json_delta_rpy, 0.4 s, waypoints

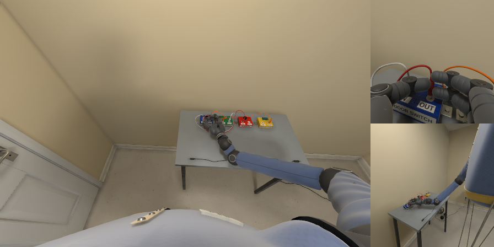R 836 -141 67, 94 31 -13, 31 -95 1, 1, tips 0 -14 160, 15 7 161, -15 11 161. Base. Camera 129 -2 905, 60 4 -80, 6 -100 0

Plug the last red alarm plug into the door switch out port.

{"arm": {"position": {"x": -1.0, "y": -0.1, "z": -6.8}, "rotation": {"roll": 0.0, "pitch": 0.1, "yaw": 0.0}, "thumb": {"thumb_x": 0.0, "thumb_y": 26.0, "thumb_z": -20.0}, "index": {"index_x": 0.0, "index_y": -23.0, "index_z": -16.0}, "middle": {"middle_x": 0.0, "middle_y": -23.0, "middle_z": -15.0}}, "base": {"forward": -0.1, "left": 0.0, "turn_left": 0.0}}
